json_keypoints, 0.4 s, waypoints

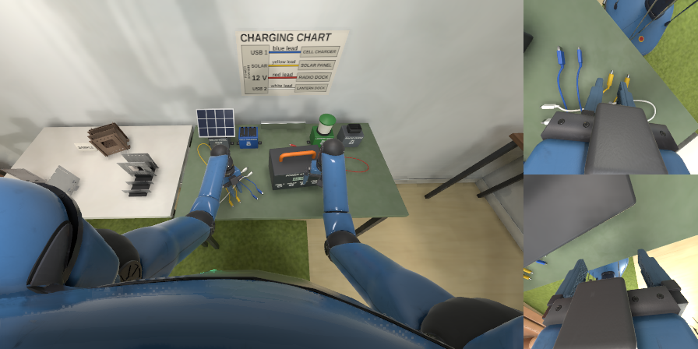R 563 -154 159, 0 0 -100, 0 -100 0, 94. L 498 204 71, -27 -26 -93, -72 69 2, 29. Base. Camera 99 12 898, 53 9 -84, 17 -99 0
{"right": {"points": [563.5, -154.4, 278.9, 563.4, -97.5, 158.9, 563.4, -211.5, 158.9]}, "left": {"points": [530.0, 235.0, 182.9, 480.2, 220.8, 71.9, 515.5, 187.3, 71.1]}, "base": [0.0, 0.0, 0.000]}

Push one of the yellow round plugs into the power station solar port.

{"right": {"points": [563.2, -154.4, 279.1, 563.2, -97.4, 159.1, 563.1, -211.4, 159.1]}, "left": {"points": [526.9, 232.4, 129.1, 477.1, 219.9, 17.9, 509.9, 184.0, 17.9]}}
